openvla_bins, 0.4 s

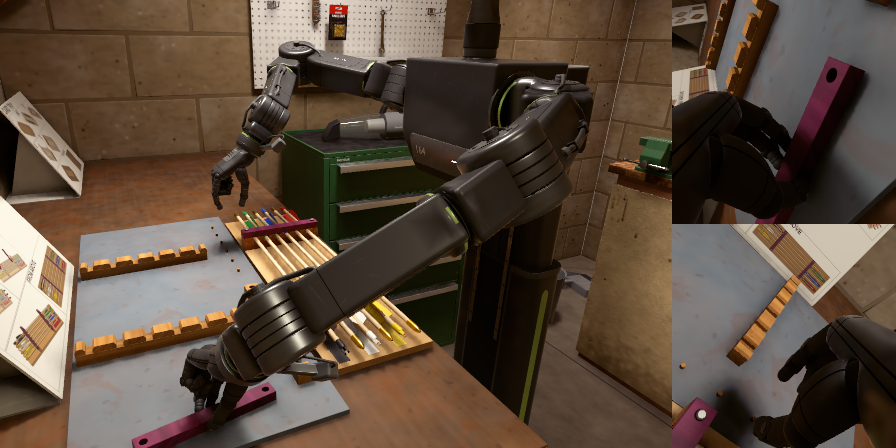R -225 -44 1027, -1 93 36, -90 15 -41, 20, tips 12 16 105, 12 63 106, 5 36 62, -8 33 55, -18 33 50. L -151 228 574, -38 91 17, 42 34 -84, 19, tips 14 -27 104, 19 -62 105, 5 -56 105, -8 -33 54, -18 -33 48. Base. Camera 445, 1 -93 -36

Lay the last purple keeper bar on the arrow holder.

128 128 128 128 128 128 66 128 128 128 128 128 128 128 128 128 128 128 128 128 128 128 139 82 131 128 128 128 11 127 131 129 128 126 128 128 130 127 128 128 126 129 128 126 128 128 128
